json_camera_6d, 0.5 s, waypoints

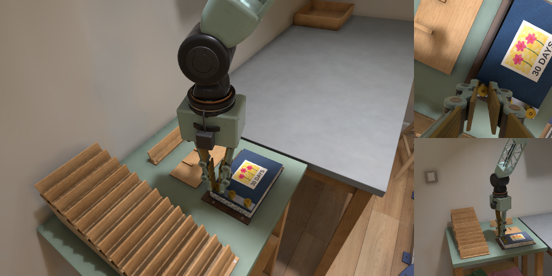R 25 110 646, 7 75 66, 95 15 -27, 17. Base. Camera 574, -7 -75 -66
{"arm": {"position": [0.025, 0.110, 0.646], "rotation": [0.305, -0.645, 0.701, 0.950, 0.154, -0.272], "gripper": 0.017}, "base": [0.000, 0.000, 0.000]}

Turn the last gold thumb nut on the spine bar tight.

{"arm": {"position": [0.026, 0.110, 0.647], "rotation": [0.901, -0.331, 0.280, 0.428, 0.575, -0.698], "gripper": 0.000}, "base": [0.000, 0.000, 0.000]}
